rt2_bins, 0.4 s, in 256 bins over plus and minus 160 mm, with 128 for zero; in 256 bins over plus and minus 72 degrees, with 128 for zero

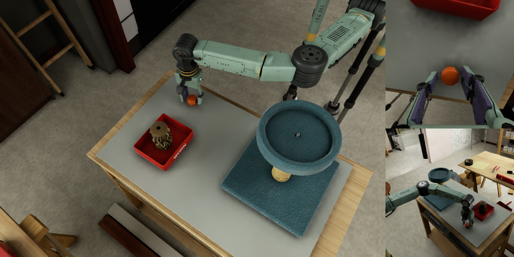R 601 -497 50, 0 0 -100, -5 -100 0, 52. Camera 1209 -169 922, -46 -26 -85, -38 92 -8

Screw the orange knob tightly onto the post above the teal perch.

0 128 128 118 128 128 128 144
